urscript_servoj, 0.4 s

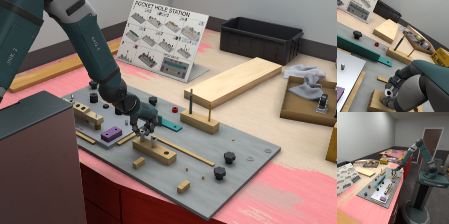R joints 95 29 128 -15 16, 39 -495 79, 16 -6 -98, -31 -95 0, 12, tips 15 33 124, 24 61 126, 6 58 125. Torso joints 753. Base. Camera -711 292 779, 55 -67 -50, -77 -64 1
servoj([1.6606, 0.5135, 2.2279, -0.2695, 0.2823])
rq_move(224)
set_thumb([0.015, 0.033, 0.124])
set_index([0.024, 0.061, 0.126])
set_middle([0.006, 0.058, 0.125])
set_torso([0.753])
set_base([0.000, 0.000, 0.0000])

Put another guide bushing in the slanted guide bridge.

servoj([1.6221, 0.3801, 2.2596, -0.1814, 0.2757])
rq_move(254)
set_thumb([0.016, 0.044, 0.121])
set_index([0.023, 0.054, 0.124])
set_middle([0.005, 0.053, 0.123])
set_base([0.000, 0.000, -0.0005])
